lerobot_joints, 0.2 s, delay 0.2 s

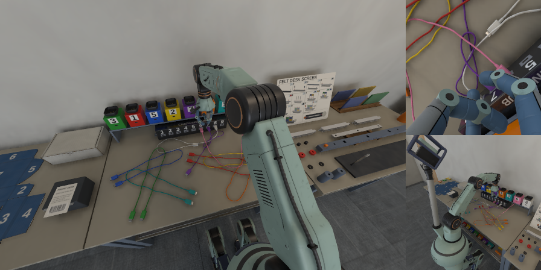R joints -5 39 57 -2 84 -3, 568 49 142, -18 -3 -98, 97 15 -18, 26, tips 0 28 102, 15 9 146, -15 9 146. Torso joints 146. Base. Camera 60 191 644, 64 -16 -75, -24 -97 0
{"j1.pos": -5.2, "j2.pos": 38.7, "j3.pos": 56.7, "j4.pos": -1.6, "j5.pos": 83.7, "j6.pos": -3.2, "grip.pos": 18, "thumb_x.pos": 0.0, "thumb_y.pos": 28.0, "thumb_z.pos": 101.9, "index_x.pos": 14.8, "index_y.pos": 8.5, "index_z.pos": 146.4, "middle_x.pos": -14.9, "middle_y.pos": 8.8, "middle_z.pos": 146.3, "t1.pos": 146.4, "forward.pos": 0.0, "left.pos": 0.0, "turn_left.pos": 0.0}

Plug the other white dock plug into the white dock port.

{"j1.pos": -12.9, "j2.pos": 40.4, "j3.pos": 57.6, "j4.pos": -10.8, "j5.pos": 83.5, "j6.pos": -31.0, "grip.pos": 18, "thumb_x.pos": 0.0, "thumb_y.pos": 27.9, "thumb_z.pos": 101.5, "index_x.pos": 15.6, "index_y.pos": 9.1, "index_z.pos": 146.5, "middle_x.pos": -14.8, "middle_y.pos": 8.6, "middle_z.pos": 146.4, "t1.pos": 146.4, "forward.pos": 0.0, "left.pos": -0.3, "turn_left.pos": 0.0}
